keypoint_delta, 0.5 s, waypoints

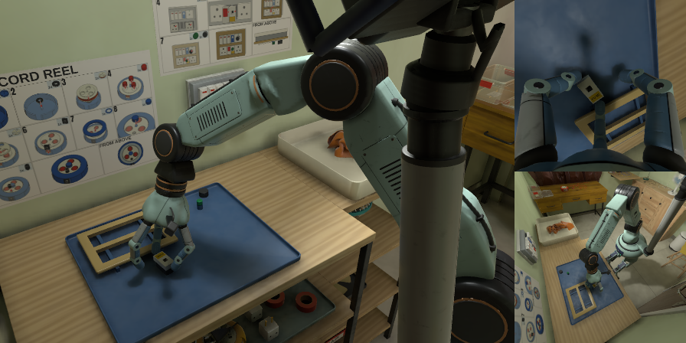R -198 618 659, -22 95 -24, -95 -15 28, 62, tips 0 -39 147, 34 20 147, -34 19 147. Base. Camera 663, 1 53 85, 100 -1 0

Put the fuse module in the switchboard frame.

R501500498472497510524503495t500515500i487493500m513493500 B500500500
